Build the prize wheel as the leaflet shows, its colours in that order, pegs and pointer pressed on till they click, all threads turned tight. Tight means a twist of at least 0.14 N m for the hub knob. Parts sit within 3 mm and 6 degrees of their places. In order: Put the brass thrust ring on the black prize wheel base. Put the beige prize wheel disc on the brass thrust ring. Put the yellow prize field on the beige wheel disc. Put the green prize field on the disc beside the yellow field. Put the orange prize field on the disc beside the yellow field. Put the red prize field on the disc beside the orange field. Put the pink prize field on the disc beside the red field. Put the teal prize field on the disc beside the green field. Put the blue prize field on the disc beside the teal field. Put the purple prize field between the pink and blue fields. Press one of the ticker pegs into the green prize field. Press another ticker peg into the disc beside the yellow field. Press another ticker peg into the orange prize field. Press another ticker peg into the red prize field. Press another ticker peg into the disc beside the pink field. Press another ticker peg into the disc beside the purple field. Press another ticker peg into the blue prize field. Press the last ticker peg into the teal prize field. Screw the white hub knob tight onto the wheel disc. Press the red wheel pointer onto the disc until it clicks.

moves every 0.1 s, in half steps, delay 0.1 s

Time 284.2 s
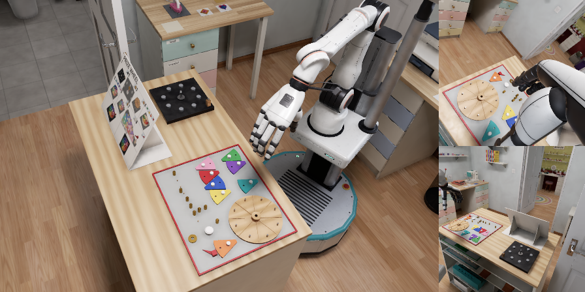C549 R565741463500600501434501425136t521485675i530648677m506646678r482649673l460647646e651680568

Ri494500499m503431436r503416436l510412472
Rm503464446r503447427l508431436
Rr501486451l503469439
Rm500497490r501499481l501497468
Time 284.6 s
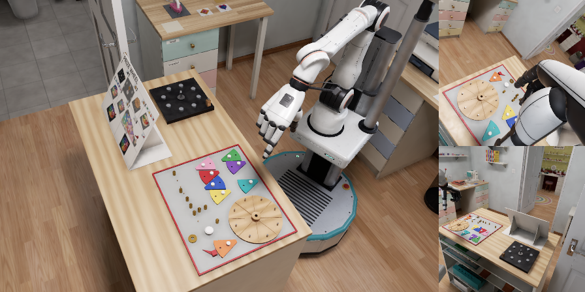C549 R565741463500600500434501425100t521484675i522648676m508563618r485557614l469558621e651680568

Rm501499493r500501495l500501490
Rr501500498l501501496
Rl501500497
Rr500500499l501500498
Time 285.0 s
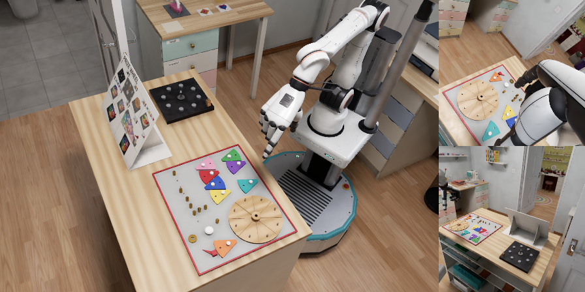C549 R565741463500600501434501425099t521484675i522648676m509561605r486557594l470555586e651680568

R500498502t500502501i499493502l500500499
R495486503498510498500t500507501i499486502
R491470507496524497500t500512502i500482502
R475460514496530497500t500514501i500487500
R457458523497530495500i500489500
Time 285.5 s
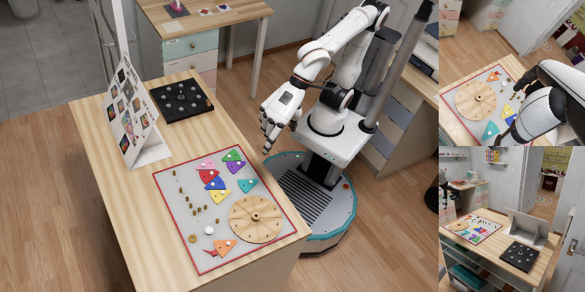C549 R564738464502600499428500431087t521490676i521634678m509561605r486557594l469555585e651680568

R440470530497530495500i500488500
R427480536496532497500t500503498i500487500
R420490541498532498500t500508499i500488498
R422496541498530498500t500511500i500488489
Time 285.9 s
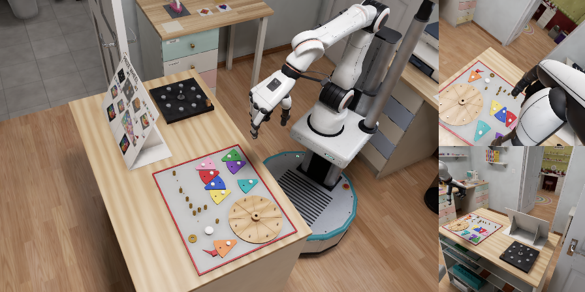C549 R551731469504600495413501450068t522501677i521619678m509561605r486557594l469555585e649679564

R422500541496530499500t499512500i501488481
R421500543496530501500t500512500i502489481
R422500541498530502500t500511496i501497491
R420500541498532502500t500510492i501497497
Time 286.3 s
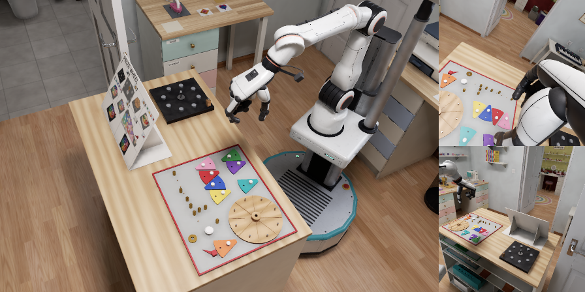C549 R534731478505599490404502472046t521515677i523602660m509561605r486557594l469555585e644678559

R420500541496532501500t500511484i500499499
R422500541496530501500t501511482
R421500543496530501500t501509493i501497499l501500499
R422500541496532501500t500498501i500500499l501500500
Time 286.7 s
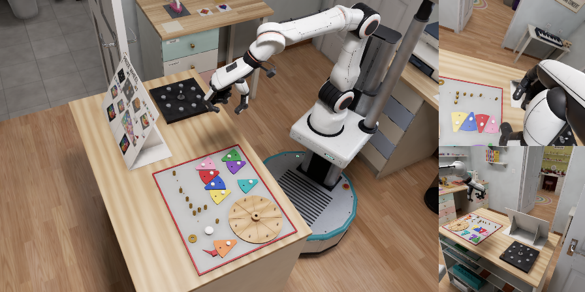C549 R514731488503599485400503498027t522532659i523599656m509561605r486557594l469555585e634678552

R422500541495532503500t501501497i500501500
R422502541495532503500t500502498i500497499m500500499r500500499l500500499
R424500540497530504500t500499497i500500501m499500500r500500501l500501500
R424500540497530504500t500499499i500499500r500500501
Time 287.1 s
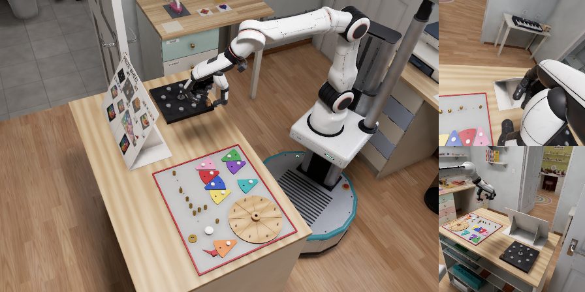C549 R499731495499598481402503519026t523533657i524599656m509561605r486557593l470555585e626679549

R424500540495532503500t501500497i500502501r500500501l500500501
R424500540495532503500t501502497
R424500542497532504500
R424500540497530504500
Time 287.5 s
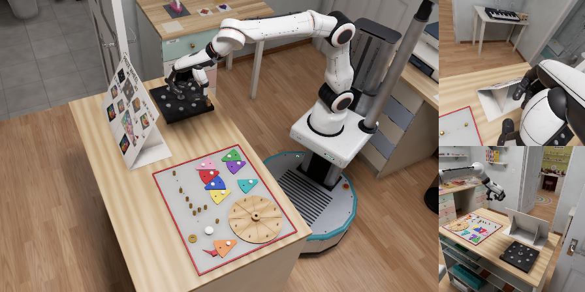C549 R479731505493597479410503544025t524533655i524599657m508561605r486557594l469555585e609684544

R424500540497530506500
R426500538497530506500
R426500538497530506500
R426500538497530506500
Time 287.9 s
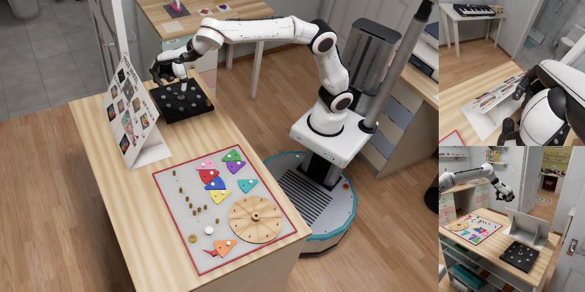C549 R461731513486597478423503564025t524534655i524599657m508561605r486557594l469555585e593692541

R433500535497530506500
R444498529497528504500
R455498523497526504500
R471502515499522504500
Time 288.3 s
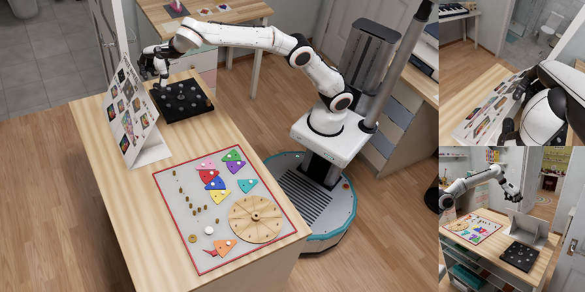C549 R448731520479596480438503578025t524534655i524599657m508561605r486557594l469555585e580704538

R480504511499522504500
R491502505499514504500
R498504500
R506494501500500500500
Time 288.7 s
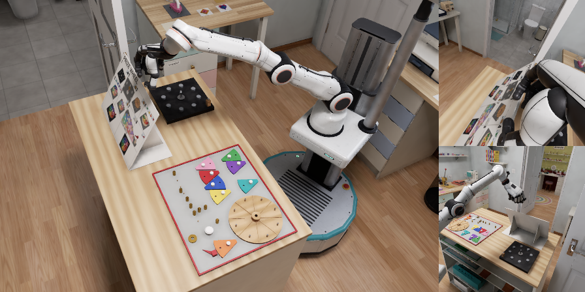C549 R442732523474595482450503587025t524534655i524599657m508561605r486557594l469555585e568718534

R504498501
R502500500500500500500
hold
R509494493502492500500
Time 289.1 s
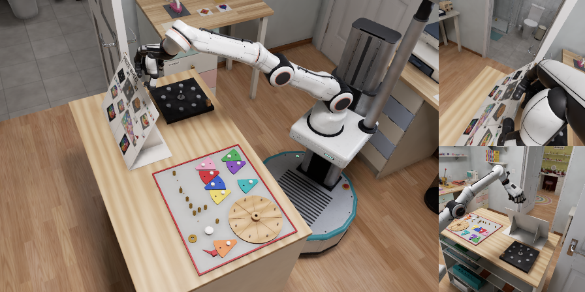C549 R442732523474595482451503587025t524534655i524599657m508561605r486557594l469555585e567720534

R515492482502480498500
R525488472502474498500
R534494457502470498500
R545494441502468498500
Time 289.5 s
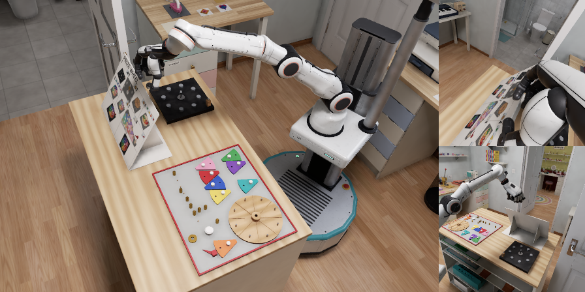C549 R444731519477595481440502580025t524534655i524599657m508561605r486557594l469555585e575710536

R552494434502468498500
R553496430502468498500
R553496430502468498500
R553496430504468499500
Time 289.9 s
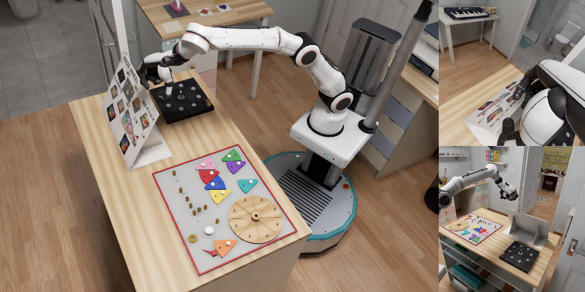C549 R455731505484596478423502563025t524534655i524599657m508561605r486557594l469555585e587698536

R555496430504468499500
R555496430502468498500
R552496432502468498500
R550498432502468498500
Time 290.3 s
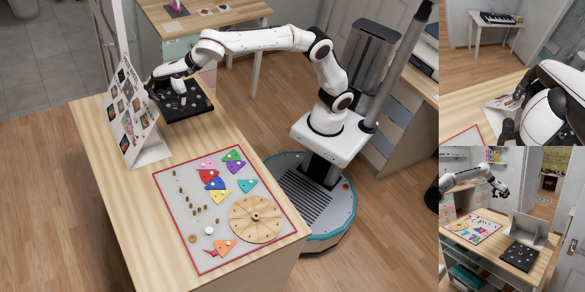C549 R467731489491597479409501542025t524534655i524599657m508561605r486557594l469555585e597692536

R551498430502468498500
R549498429502468500500
R541498426502468500500
R532498420502466500500
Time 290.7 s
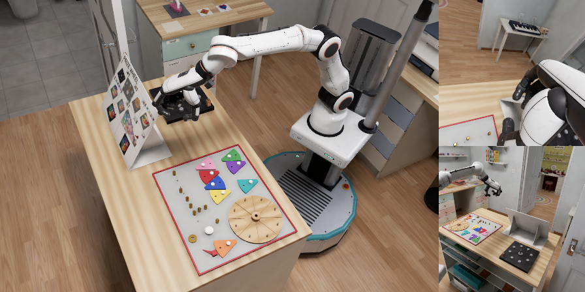C549 R478731474496598480402500519025t524534655i524599657m508561605r486557594l469555585e602689535

R521504416502468500500
R517508416502468500500
R515514415502468500500
R514520419502468500500
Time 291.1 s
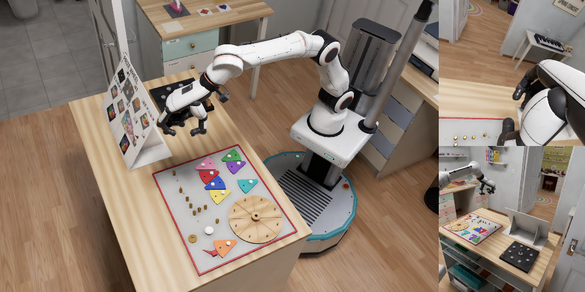C549 R484733453501599484400500490025t524534655i524599657m508561605r486557594l469555585e598693527

R514526419502468502500
R513534423502468502500
R513540425502468502500
R510548431500470502500
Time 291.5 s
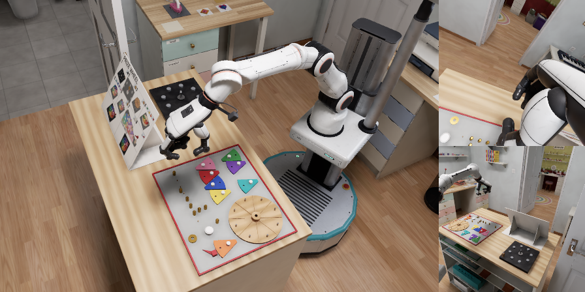C549 R487738437504599488405500469025t524534655i524599657m508561605r486557594l469555585e594698521

R511556435500468502500
R510562441499468504500
R507566448499470504500
R506572454501468504500
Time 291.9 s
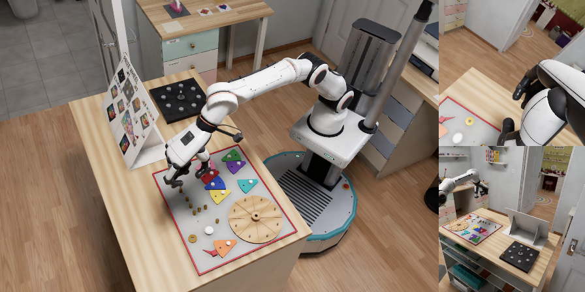C549 R490752421505600492417499444025t524534655i524599657m508561605r486557594l469555585e589707514

R505578460501468504500
R506580467499468504500
R505582472500470502500
R504584478500470502500
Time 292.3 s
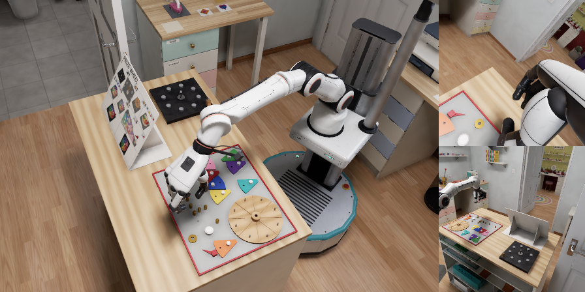C549 R491767413504600495431499427025t524534655i524599657m508561605r486557594l469555585e586712511

R503584482497468504500
R502586488499468504500
R501588492499470504500
R501584494499470504500
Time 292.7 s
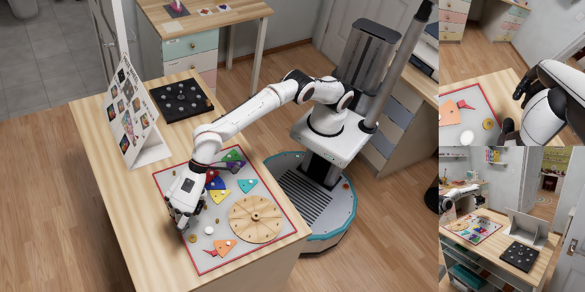C549 R492786408502600497452498412025t524534655i524599657m508561605r486557594l469555585e582719508

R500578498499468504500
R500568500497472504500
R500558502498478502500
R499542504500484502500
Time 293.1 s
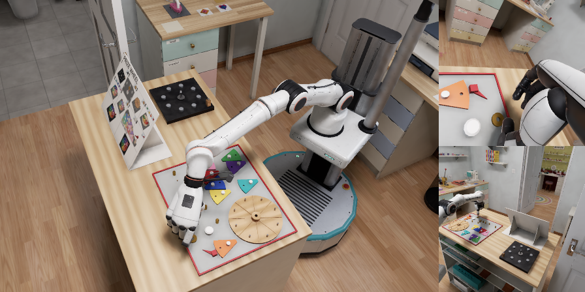C549 R492803407500600497474497404025t524534655i524599657m508561605r486557594l469555585e577729506

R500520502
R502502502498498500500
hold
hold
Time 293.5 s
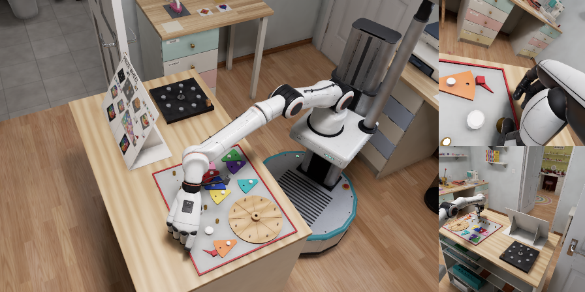C549 R492809407499600497481497402025t524534655i524599657m508561605r486557594l469555585e575733505

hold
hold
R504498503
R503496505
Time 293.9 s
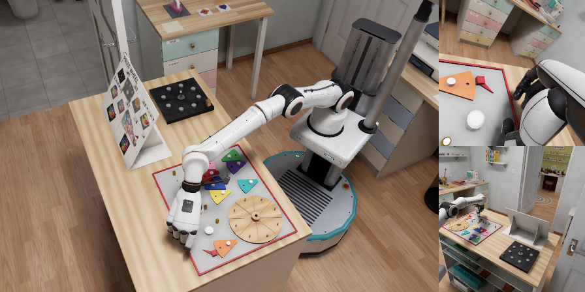C549 R492809407499600497481497402025t524534655i524599657m508561605r486557594l469555585e575733505

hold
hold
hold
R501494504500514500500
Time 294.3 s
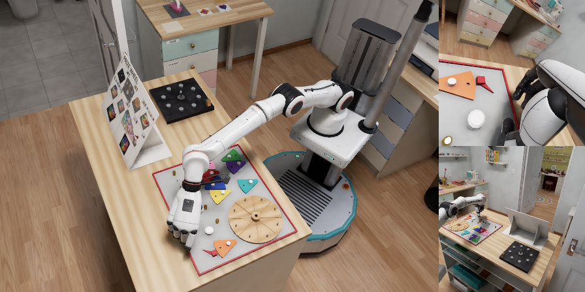C549 R492809407499600497481497402025t524534655i524599657m508561605r486557594l469555585e575732506

R500488510500528500500
R499484518500534500500
R498488526500534500500
R496492532500532500500
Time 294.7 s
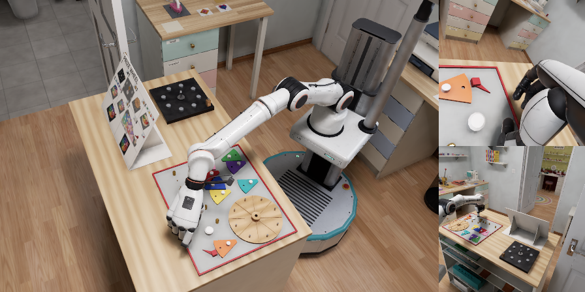C549 R491807410499600497462497408025t524534655i524599657m508561605r486557594l469555585e580721508

R495494538502532502500
R495496542502532502500
R495498542502534500500
R495498538502532500500
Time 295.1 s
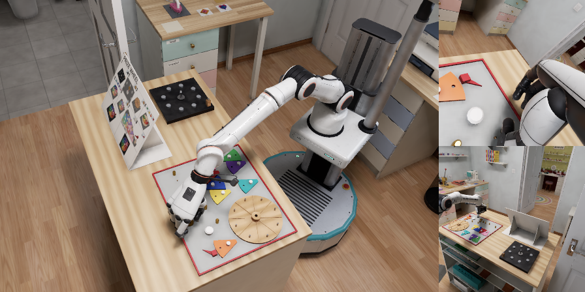C549 R490806417499600497442496418025t524534655i524599657m508561605r486557594l469555585e584714511

R496500532502530502500
R498508524502526502500
R500516514502518500500
R499512508502510500500
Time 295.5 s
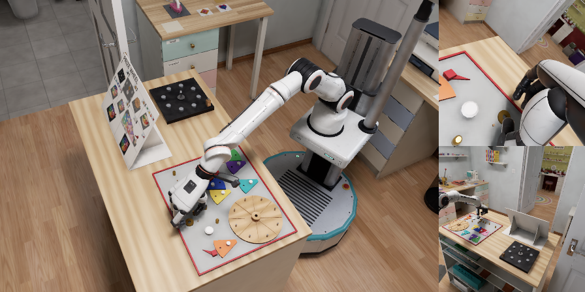C549 R489807424498600497425496434025t524534655i524599657m508561605r486557594l469555585e587709513

hold
hold
hold
R502500500
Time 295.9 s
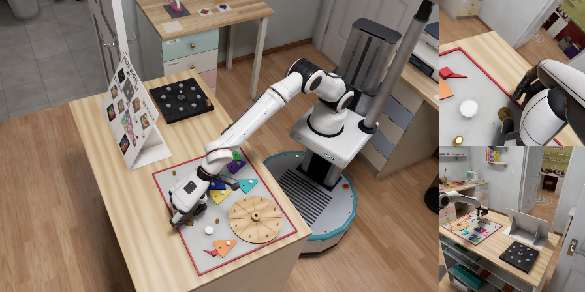C549 R489809425498600498422497437025t524534655i524599657m508561605r486557594l469555585e587709513

R504504501
R506508501
R506510501
R504510501
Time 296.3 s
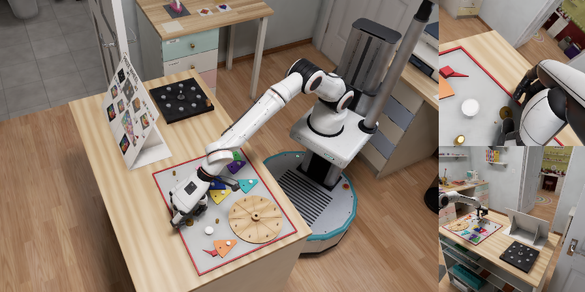C549 R489810425498600498422497437025t524534655i524599657m508561605r486557594l469555585e587709512

R504508501
R506508501
R506510501
R504508503
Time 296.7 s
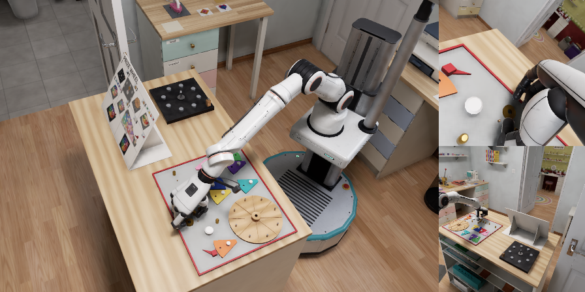C549 R490813425498600498422497437025t524534655i524599657m508561605r486557594l469555585e587710512

R500504502
R498502502
R498502502
R498502502
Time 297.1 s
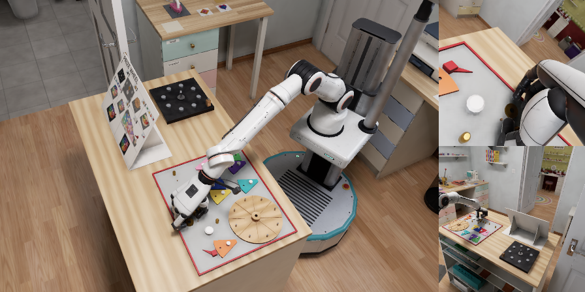C549 R490815425498600498422497437025t524534655i524599657m508561605r486557594l469555585e587710512

hold
R498502502
R498502502
R498502502
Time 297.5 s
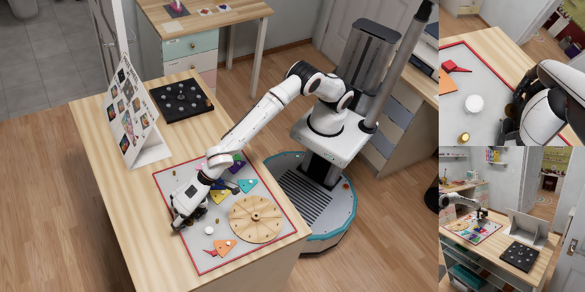C549 R489815425498600498422497437025t524534655i524599657m508561605r486557594l469555585e586711511

R498500502
R498502502
hold
R498502500
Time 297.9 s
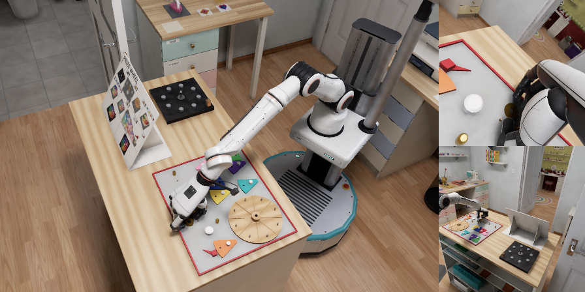C549 R489816425498600498422497437025t524534655i524599657m508561605r486557594l469555585e586712511

R502498502
hold
hold
hold
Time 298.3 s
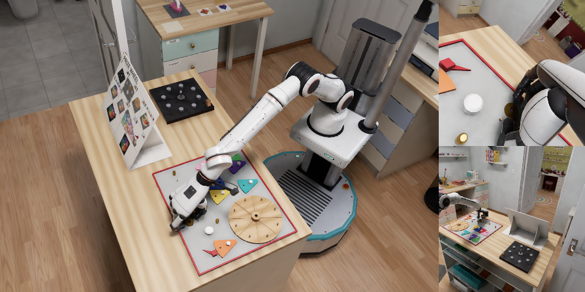C549 R489816425498600498422497437025t524534654i524599657m508561605r486557594l469555585e586712511

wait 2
R502498500t500506500i500495500
R500496500
R500496500i500495500
Rt501503500i501495500
R502498500i501495500
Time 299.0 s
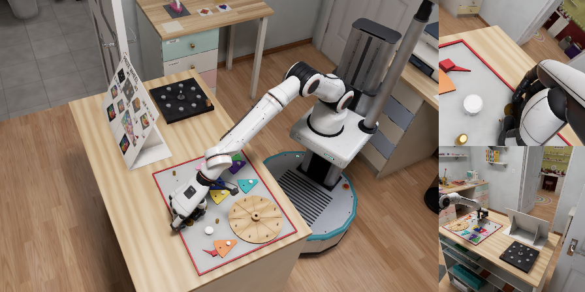C549 R488816425498600498422497437018t524539655i524595657m508561605r486557594l469555585e586712511

Ri501494500
Rt500502500i500494500
Rt500503500i500494500
Rt500503500i501494499
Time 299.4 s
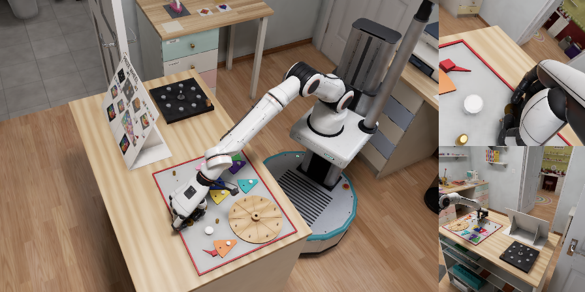C549 R489816424498600498422497437012t525541655i525588657m508561605r486557594l469555585e586712511

Rt500499500i501494499
Rt500502499i501496498m500501500r500500499l501500499
Rt500504498i500496497m501501497r500500496l501501496
Rt500508498i500494497m501500495
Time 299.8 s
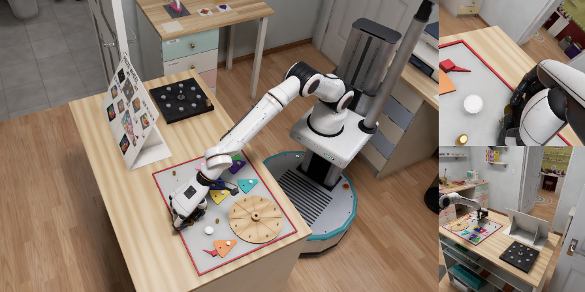C549 R489816424498600498422497437011t525541655i526586657m508561605r486557594l470555585e586712511

Ri501493497r500500496l501500496
Rm500500495r500500496l500501497
Rt501508497i502492496m500500496r500500496l500501497
Rt501509497i502491496m500500496r500501496l500501497
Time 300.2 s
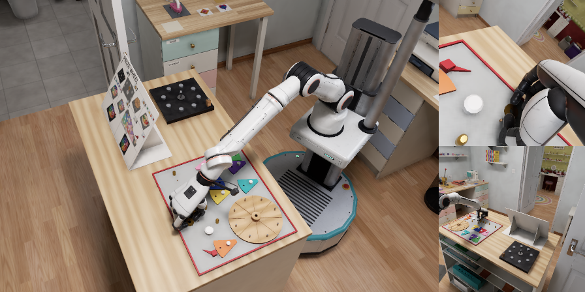C549 R489816424498600498422497437011t524542655i525586657m509562598r486557588l470557579e586712511

Rt501510497m500500496r500501496l501501497
hold
Rt501511496i501489495m500501496r500501496l500501497
R502494502
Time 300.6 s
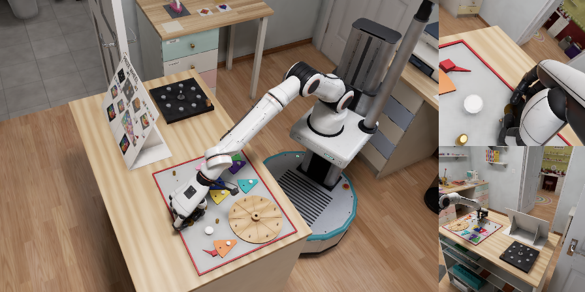C549 R489816425498600498422497437011t525542655i526586658m509562594r486558584l470558576e586712511

R502488502m500501497r499501497l500501497
R500478500m500501497r499502498l500501498
R500466502
R501456506500502500500
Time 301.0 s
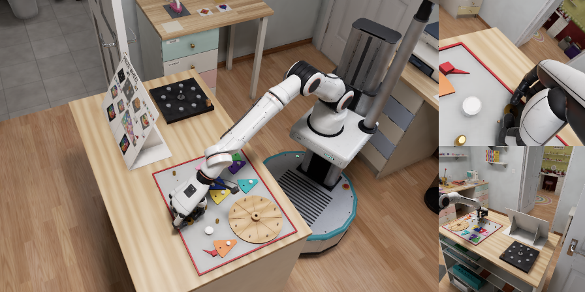C549 R488813424498600498422497437011t525542655i525586658m509563590r486559581l469559573e586711512

R500448514r500502499
R498440536500504500500
R495436564
R493446588502504500500
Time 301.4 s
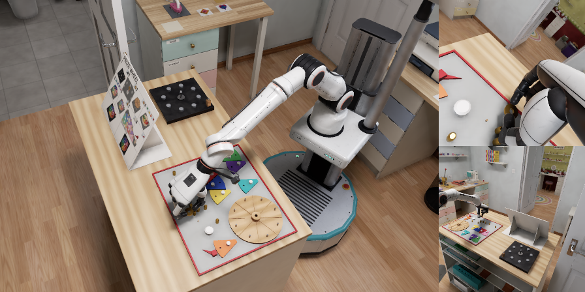C549 R488801430497600498421496439012t525542655i525586658m509563589r486561580l469560572e589706515

R491466600502504498500
R489484608
R489492610500502498500
R489496612500504498500
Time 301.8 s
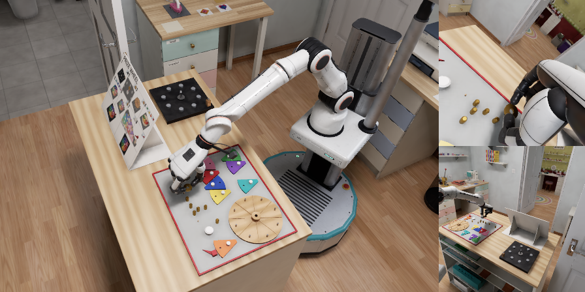C549 R486795452497600498420496441012t525542655i525586658m509563589r486561580l469560572e594697526

R489498612502504498500
R489500610502504498500
R491498610500504498500
R491498612502504498500
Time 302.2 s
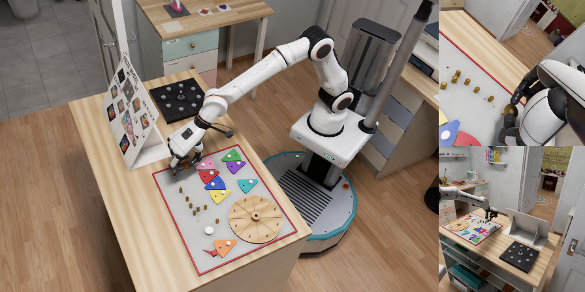C549 R483794476497600498418496443012t525542655i525586658m509563589r486561580l469560572e596692536

R489498610502504500500
R489500610
R491500608502504498500
R491500610
